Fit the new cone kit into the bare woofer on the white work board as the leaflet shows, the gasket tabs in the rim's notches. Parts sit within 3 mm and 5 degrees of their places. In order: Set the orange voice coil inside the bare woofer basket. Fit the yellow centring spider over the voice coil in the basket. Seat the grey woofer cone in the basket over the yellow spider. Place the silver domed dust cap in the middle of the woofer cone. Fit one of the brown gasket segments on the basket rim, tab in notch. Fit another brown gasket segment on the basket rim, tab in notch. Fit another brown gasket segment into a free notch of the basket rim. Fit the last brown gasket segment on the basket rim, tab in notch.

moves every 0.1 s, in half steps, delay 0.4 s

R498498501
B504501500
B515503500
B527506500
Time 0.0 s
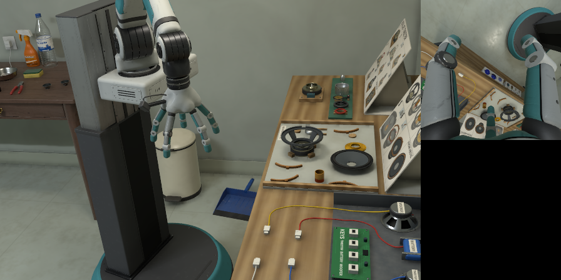C527 R468651559500600500550500587158t500410647i585472647m553573647r447573647l415472647e438529636

B534508500
B534508500
B527506500
B514503500
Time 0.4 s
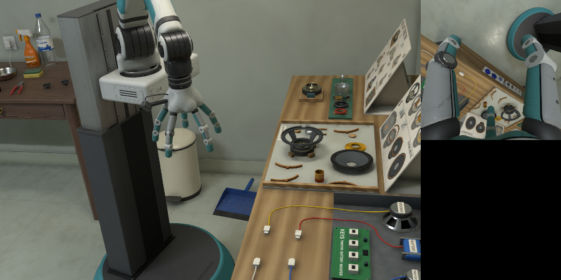C527 R471650558500600500550500587158t500410647i585472647m553573647r447573647l415472647e441529636

hold
hold
hold
hold
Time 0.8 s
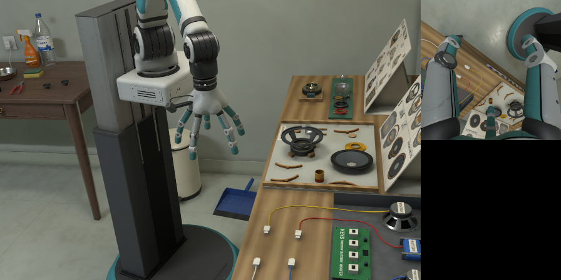C527 R486651554499600500550500587158t500410647i585472647m553573647r447573647l415472647e454529631

hold
R501500502
hold
hold
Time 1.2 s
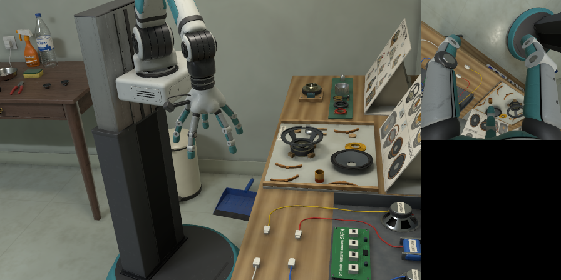C527 R485651554500600500550500586158t500410647i585472647m553573647r447573647l415472647e455529631

R513498502500502500500t500501500i499500500l501500500
R535500504500504500500t500504500i496501500m498497500r502497500l504501500
R566502509500508500500t500507500i493502500m496494500r504494500l507502500
R590506515500512500500t500509500i491503500m494492500r506492500l509503500
R606510520500514500500t500510500i491503500m494492500r506492500l509503500
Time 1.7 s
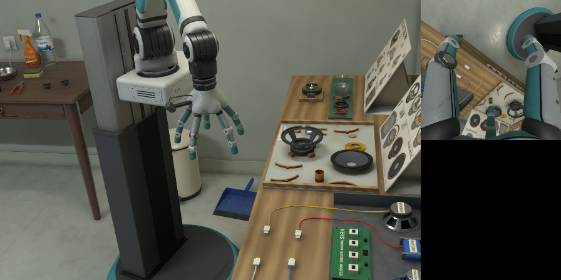C527 R485651554500600500550500587158t500410647i585472647m553573647r447573647l415472647e455529631

R611516527499514498500t500508500i490503500m494492500r506492500l509503500
R608520534499514498500t500506500i490503500m494492500r506492500l510503500
R606524539499514498500t500505500i490504500m494491500r506491500l510504500
R603528544499514498500t500506500i490504500m494491500r506491500l510504500
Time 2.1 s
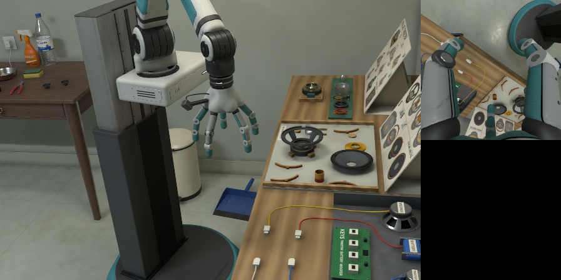C527 R499652555499600500555500583148t500418647i578474647m548566647r452566647l422474647e460531629

R602532549499514498500t500507500i490504500m494491500r506491500l510504500
R598538554499512498500t500508500i490503500m493491500r507491500l511503500
R593540558501512498500t500508500i489503500m493491500r507491500l511503500
R589542559501512498500t500508500i489503500m493491500r507491500l511503500
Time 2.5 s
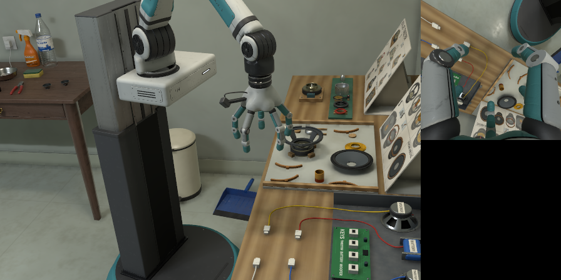C527 R523656562499600500564501577125t500427647i565478647m541556647r459556647l434478647e471535627

R583544561500512500500t500508500i489504500m493491500r507491500l511504500
R567538555500510500500t500508500i489504500m493491500r507491500l511504500
R549530544499508498500t500509500i489504500m493491500r507491500l511504500
R532520530t500510500i489503500m493490500r507490500l511503500
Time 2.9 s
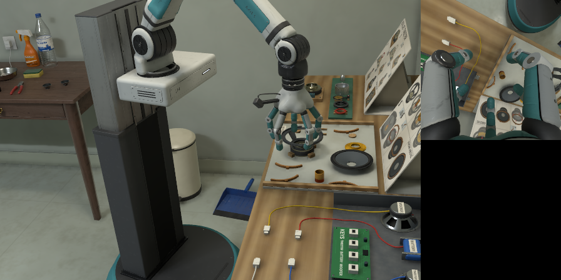C527 R546665573500600500571500570101t500437647i553483647m533545647r467545647l447483647e484541627

R518514520501502498500t500511500i489503500m493490500r507490500l511503500
R512508511t500511499i494502499m497495499r503495499l506502499
R506504507t500511499i495502499m497496499r503496499l505502499
R501500504500502500500t500511500
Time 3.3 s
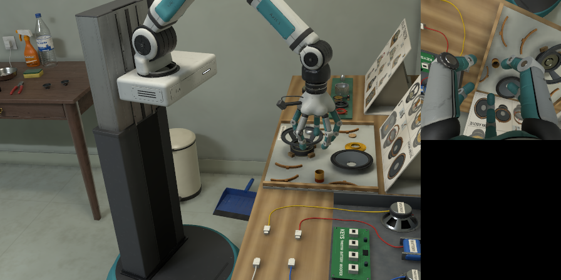C527 R561674585499600499577501564076t500447647i540487647m525534647r475534647l460487647e494548629

R498498501t500501500i496501499m497496499r503496499l504501499
Rt500507497i486504495m491488495r509488495l514504495
Rt500503500i500500501m500500501r500500501l500500501
Rt500503500i499501500m499499500r501499500l501501500
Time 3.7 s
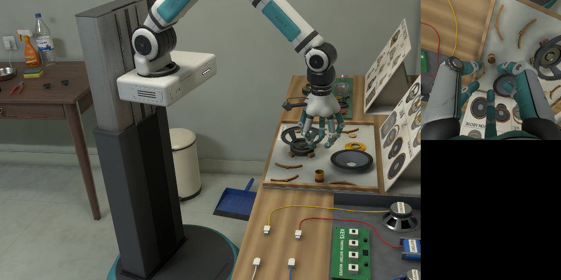C527 R565676588500600500577500563053t500461646i531490647m519526646r481526646l469490647e497549630

Rt500508497i492503496m495493496r505493496l508503496
Rt500501501i504499501m503503501r497503501l496499501
hold
Rr495507503
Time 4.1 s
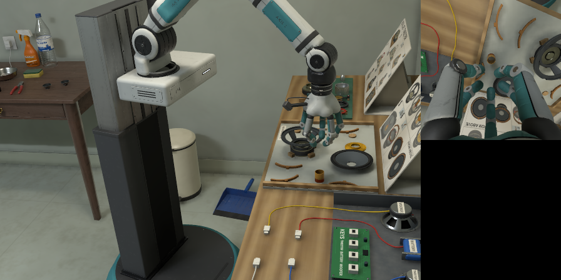C527 R565676588500600500578500563035t500469645i522493644m513519644r486519644l478493644e497550630

hold
R496498499
R496496499
hold
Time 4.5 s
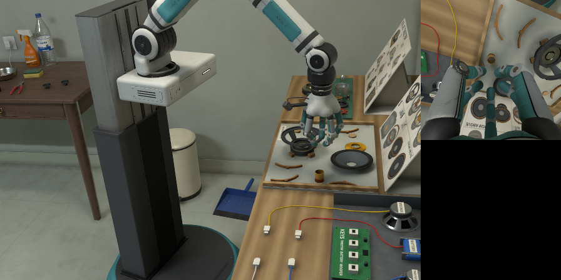C527 R565676588500600500578500563038t500471646i525492645m515521645r484521645l475492645e497550630

hold
hold
R496502499
R496510499
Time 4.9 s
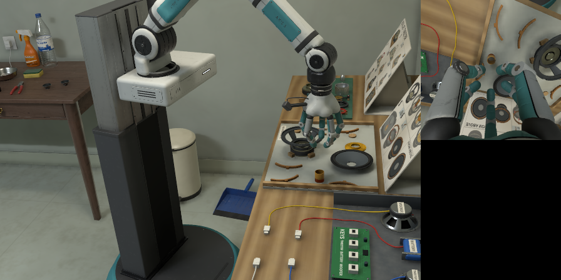C527 R565676588500600500578500563043t500470647i528491646m518524646r483524646l472491646e497549630

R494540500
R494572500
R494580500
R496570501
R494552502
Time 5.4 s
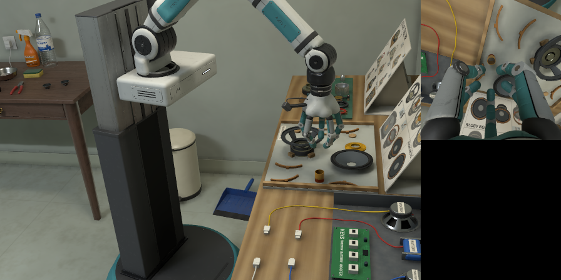C527 R564677588500600500578500563043t500470647i528491646m518524646r483524646l472491646e497550630

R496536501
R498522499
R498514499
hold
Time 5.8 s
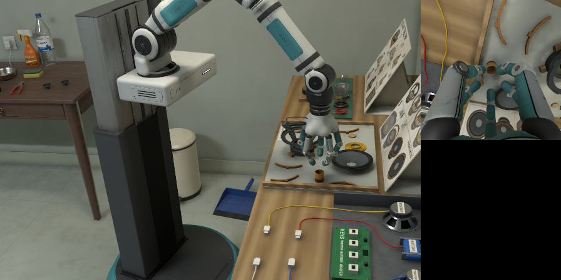C527 R564693588499600500578500563043t500470647i528491646m518524646r483524646l472491646e503558626

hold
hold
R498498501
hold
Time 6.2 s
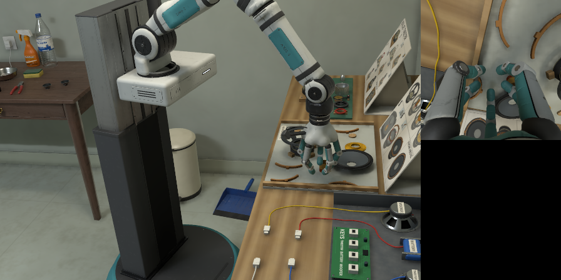C527 R564699588500600500578500563043t500470647i528491646m518524646r483524646l472491646e505561625

hold
R499488504499504498500t500504499i497501500m498498500r502498500l503501500
R503478511499510498500t500503499i498501499m498498499r501498499l502501499
R511476530500524500500t500509496i488504495m492490495r507490495l512504495
R518482547500538500500t500502500i498500500m499499500r501499500l502500500
R520490552500542500500t500502499i497501499m498497499r502498499l503501499
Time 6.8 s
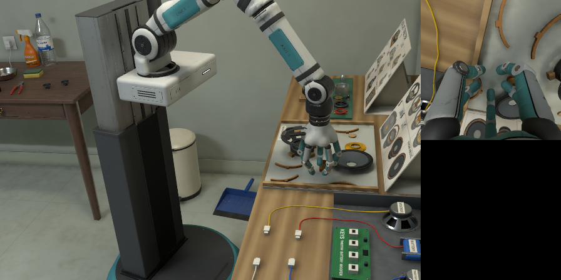C527 R564699588500600500578500562043t500470647i528491646m518524646r483524646l472491646e505561625

R518500547502540499500t500508497i489503495m493490495r507491495l511504495
R512510534502530499500t500499502i502499502m501501502r499501502l498499502
R508516519500518500500t500502500i496501499m498497499r502497499l504501499
R502516508500508500500t500495503i507498504m505506504r496506504l493498504
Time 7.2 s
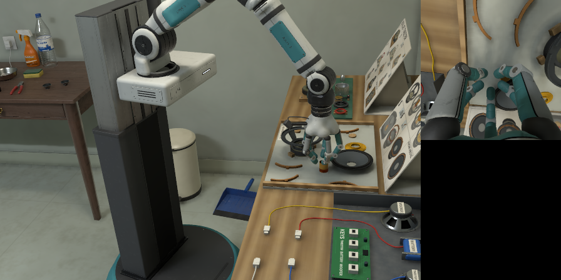C527 R567695596500600499590500544031t500476645i522493645m514519645r486519645l478493645e505558629

R499512502
R498506501
Rm501502501l498499501
hold
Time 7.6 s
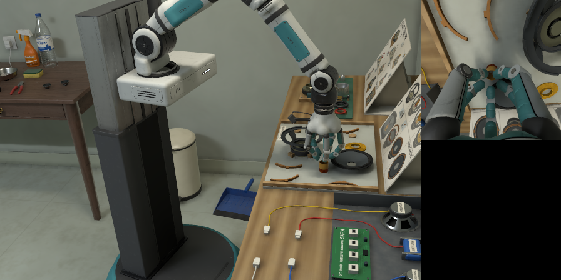C527 R570698602500600500597500526024t500479645i519494644m511515644r489516644l482494644e508559632

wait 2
R496510499
R496522499
R496522499
R498514499
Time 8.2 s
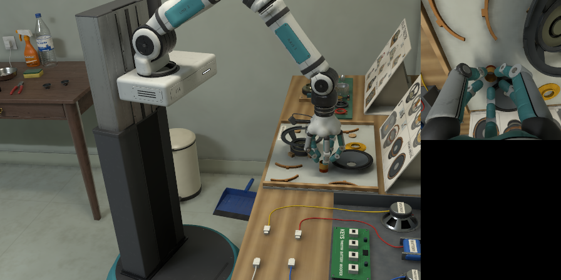C527 R570699603500600500597500526033t500475647i523492647m514520647r486520647l477492647e508561632

hold
hold
R498498501
hold
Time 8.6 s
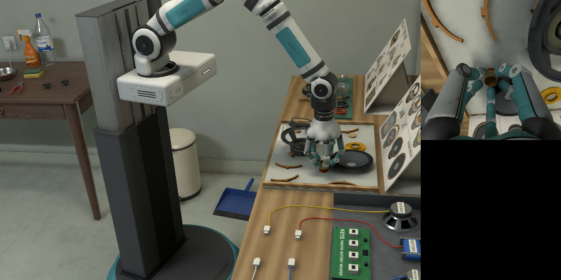C527 R570703603500600500597500526033t500475647i524492647m514520647r486520647l477492647e510563631

Rt500502500i498501500m499498500r501499500l502501500
Rt500506500i495502500m497496500r503496500l505502500
Rm497496500
Rt500506500i495502500m496496500r503496500l506502500
Rt500501500i497501500m499499500r500499500l501500500
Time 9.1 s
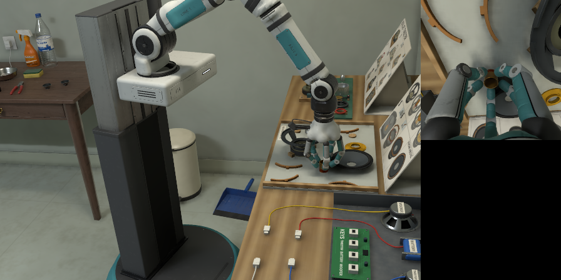C527 R570704603500600500597500526033t500475647i524492647m514520647r486520647l477492647e510564631

Rt500504498i495501497m496495497r503495497l505501497
Rt500504497m496494496l506502496
Rm497495497
Rr503497498l505502498
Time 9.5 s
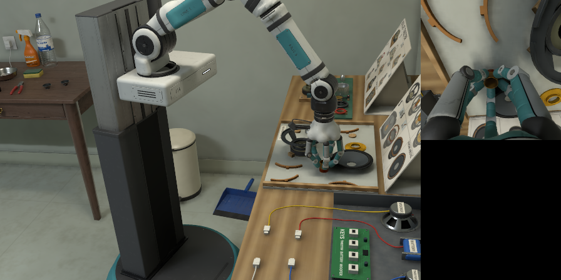C527 R570704603500600500597500526026t500480648i520494647m512517648r488518647l480494647e510563631

hold
hold
hold
R498496499
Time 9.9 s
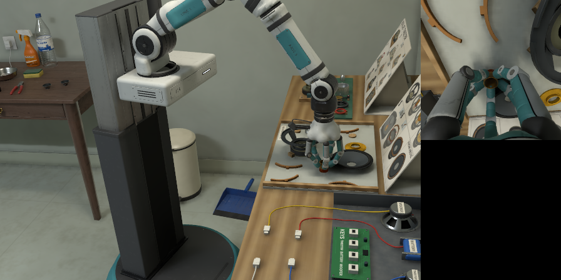C527 R570704603500600500597500526024t500480647i519494646m512517647r488517646l481494647e510564631

R498484499
R496468501
R492442509
R488422522
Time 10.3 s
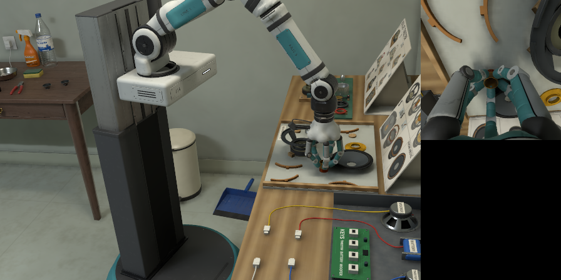C527 R570704603500600500597500526025t500481647i519494646m512517647r488517647l481494647e510564631

R479424554
R469440585
R464466601
R463492605
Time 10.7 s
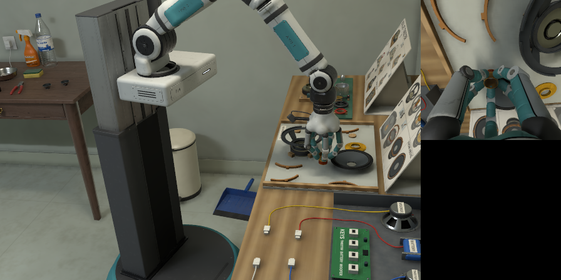C527 R569695604500600500597500526025t500481647i519494646m512517647r488517647l481494647e507559633

R465518592
R472536573
R482542543
R493538517
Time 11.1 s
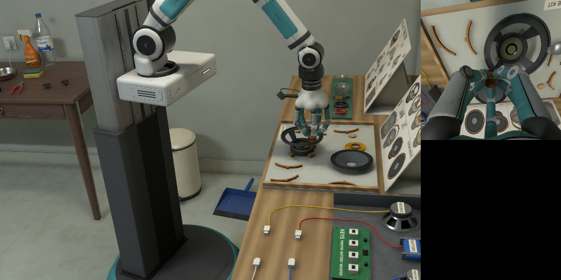C527 R563685623500600499597500526025t500481647i519494646m512517647r488517647l481494647e500546643

R496526501
R496516499
hold
R498500501i496502499m497495497r502496498
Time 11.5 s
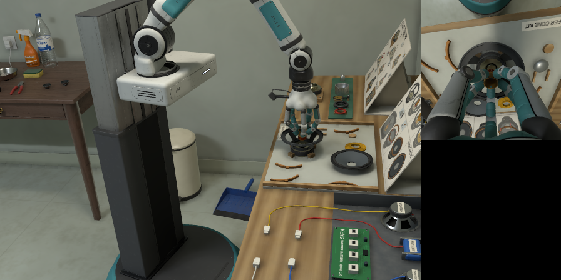C527 R559692637500600499597500526025t500481647i519494646m512517647r488517647l481494647e501546650

hold
hold
hold
R496510499
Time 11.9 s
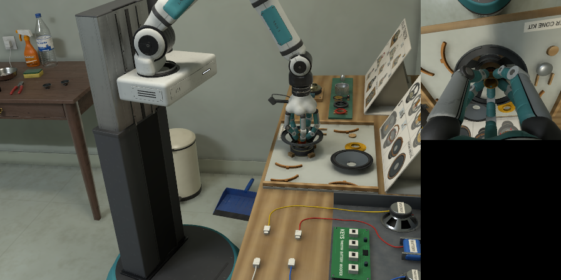C527 R558696637500600500597500526025t500481647i519494646m512517647r488517647l481494647e503548649

R496520499
R496518499
R498512499
hold
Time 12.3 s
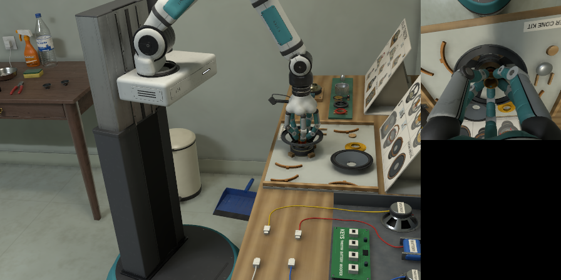C527 R559696637500600500597500526025t500481647i519494647m512517647r488517647l481494647e503548649

hold
hold
Rt500502499i498501499m499497499r502498499l503501499
Rt500501500i499500500m500499500r500499500l501500500
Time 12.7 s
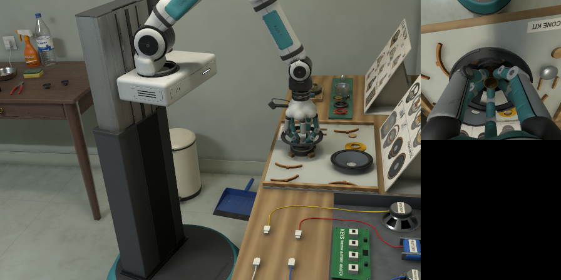C527 R558700637500600500597500526025t500481647i519494647m512517647r488517646l481494647e506550649

Rt500499500i501500500m500501500r500501500l499500500
Rm500501500r499501500
Rt500499500i501500500m501501500l499500500
Rt500499500i502499500r499501500l499499500
Rt500495500i505498500m503504500r497504500l495498500
Rm502503500r498503500
hold
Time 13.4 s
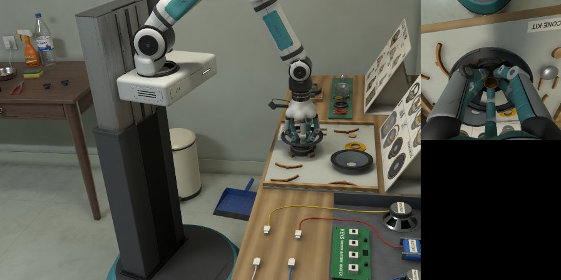C527 R558700637500600500597500526027t500479647i520494647m513518647r487518647l480494647e506550649

hold
R498488499i500500499m500500499l500500499
R498468499
R496452501
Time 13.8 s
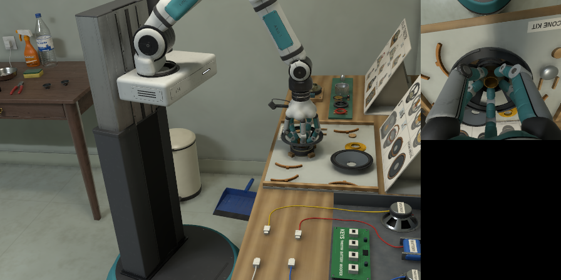C527 R558700637500600500597500526034t500475647i524492647m515520647r485521647l476492647e506550649

R496446501
R498454499
R498468499
R498482499
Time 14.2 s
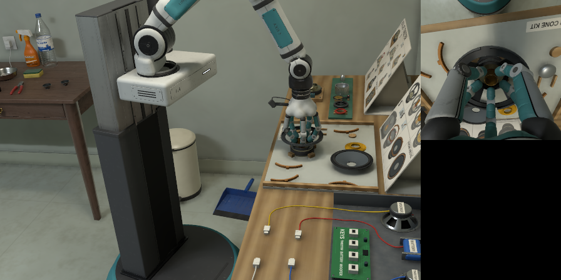C527 R558697637500600500597500526036t500474647i525492646m515521647r485521647l475492646e504549649

hold
hold
hold
Rt500497501i505498502m502503502r498503501l495498502
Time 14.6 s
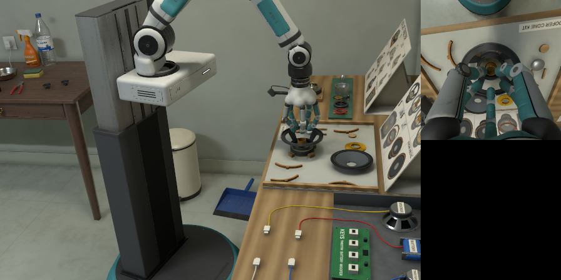C527 R558688637500600500597500526036t500474647i525492646m515521646r485521647l475492646e498543651

Rt500481505i519493505m511515505r489515505l480494505
Rt500460505i558481501m524533505r477532505l442481501
Rt500449500i576475485m530541501r472539501l424475485
Rt500458495i563480478m526536495r473537495l437480478
Rt500475494m516522494l466489481
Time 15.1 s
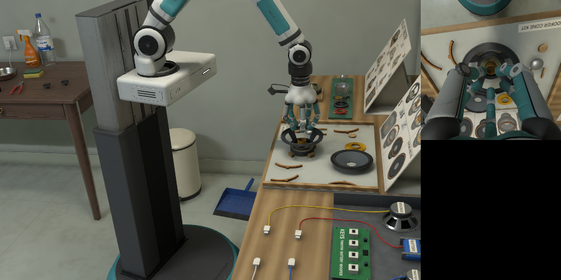C527 R558687637500600500597500526037t500473647i526492647m516521647r484522647l474492647e498543651

Rt500489496i514496490l486496490
Ri506498495r497504498l494498495
Rm501502499
hold
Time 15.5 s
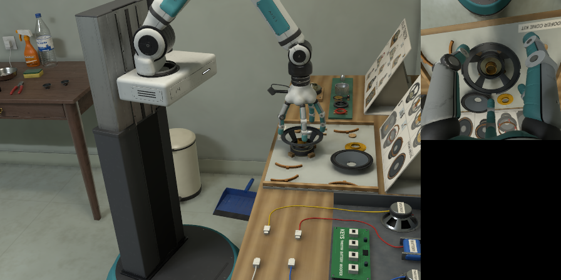C527 R558687637500600500597500526139t500421650i598468641m545562651r456561651l402468640e498543651

R500492500t500509501m498498500r502497500
R502482499500502500500t500512501m496495500r504494500
R513478500500512500500t500512500m495492500r505492500
R531478499502524499500t500508499m494492499r506492499
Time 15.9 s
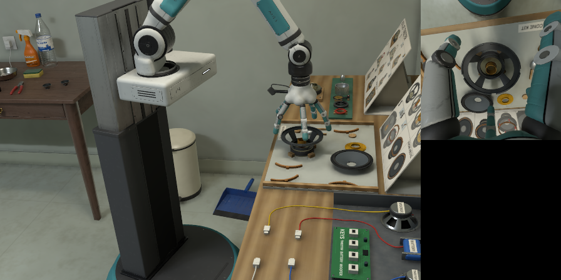C527 R558687637500600500597500526158t500410646i612464630m553572647r447573647l388464630e498543651

R552486499502534499500t500506499m494492499r506492499
R565496499500540500500t500504500m494492500r506492500
R569504500500544500500t500504500m494492500r506492500
R568510498500544500500t500505500m494491500r506491500
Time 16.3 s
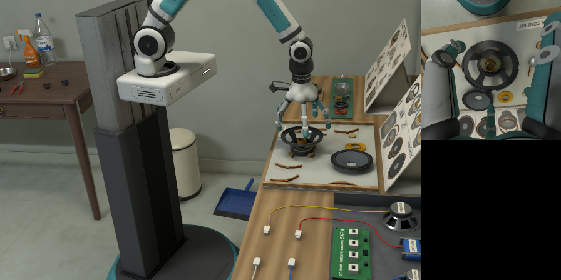C527 R560684637500600500598500522146t500421647i612464630m548567647r452567647l387464629e497542651

R566514499499544498500t500507500m493491500r507491500
R566520499499544498500t500508500m493491500r507491500
R565528499499544498500t500508500m493491500r507491500
R565534499499542498500t500508500m493491500r507491500
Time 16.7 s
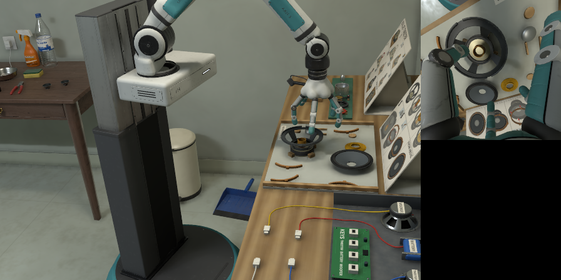C527 R573683637500600500600500493125t500428647i612464630m541557647r459556647l387464629e503548651

R561542500501540498500t500508500m493490500r507491500
R554550500502536499500t500508500m493490496r507491496
R542552500500528500500t500508500m493490492r507490492
R527548498499518498500t500509500m494491489r506491489
